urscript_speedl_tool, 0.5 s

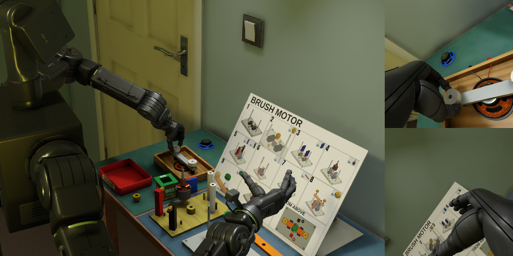R 166 634 1020, -2 -16 99, 100 -1 2, 81, tips 13 -10 103, 18 89 104, 3 90 105, -11 90 102, -24 88 86. L -51 832 1500, 0 100 -2, -58 -2 -82, 10, tips 12 -23 104, 12 -55 105, 6 -36 55, -8 -33 49, -18 -34 44. Base. Camera 884, 0 45 89, 100 0 0

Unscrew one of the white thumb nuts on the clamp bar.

speedl(in_tool([0.000, 0.001, -0.001, 0.00, 0.00, 0.00]), a=5) # right
rq_move(0) # right
set_thumb([0.000, 0.000, 0.000]) # right
set_index([0.000, 0.000, 0.000]) # right
set_middle([0.000, 0.000, 0.000]) # right
set_ring([0.000, 0.000, 0.000]) # right
set_little([0.000, 0.000, 0.000]) # right
speedl(in_tool([-0.001, 0.001, -0.002, 0.01, 0.00, -1.50]), a=5) # left
rq_move(255) # left
set_thumb([0.000, 0.000, 0.000]) # left
set_index([0.000, 0.000, 0.000]) # left
set_middle([0.000, -0.001, -0.003]) # left
set_ring([0.000, -0.001, -0.003]) # left
set_little([-0.001, -0.002, -0.002]) # left
set_base([0.000, 0.000, 0.002])
